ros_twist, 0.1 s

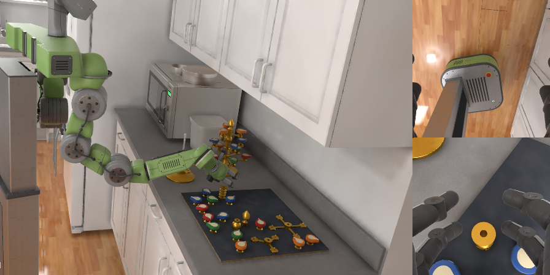R 638 -301 90, 75 27 -61, 33 -94 0, 42, tips 18 -29 146, 18 29 146, -18 29 146, -18 -29 147. L 164 532 35, 0 0 -100, 98 -21 0, 126, tips 18 74 147, 18 -74 147, -18 -74 147, -18 74 147. Base. Camera -496 -1610 893, 57 74 -35, 81 -57 13

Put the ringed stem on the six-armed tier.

right_twist: {linear: {x: 0.000, y: 0.000, z: 0.000}, angular: {x: 0.00, y: 0.00, z: 0.00}}
right_gripper: {position: 0.043}
right_thumb: {thumb_x: 0.000, thumb_y: 0.000, thumb_z: 0.000}
right_index: {index_x: 0.000, index_y: 0.000, index_z: 0.000}
right_middle: {middle_x: 0.000, middle_y: 0.000, middle_z: 0.000}
right_ring: {ring_x: 0.000, ring_y: 0.000, ring_z: 0.000}
left_twist: {linear: {x: 0.000, y: 0.000, z: 0.000}, angular: {x: 0.00, y: 0.00, z: 0.00}}
left_gripper: {position: 0.126}
left_thumb: {thumb_x: 0.000, thumb_y: 0.000, thumb_z: 0.000}
left_index: {index_x: 0.000, index_y: 0.000, index_z: 0.000}
left_middle: {middle_x: 0.000, middle_y: 0.000, middle_z: 0.000}
left_ring: {ring_x: 0.000, ring_y: 0.000, ring_z: 0.000}
cmd_vel: {linear: {x: 0.000, y: 0.000}, angular: {z: 0.00}}
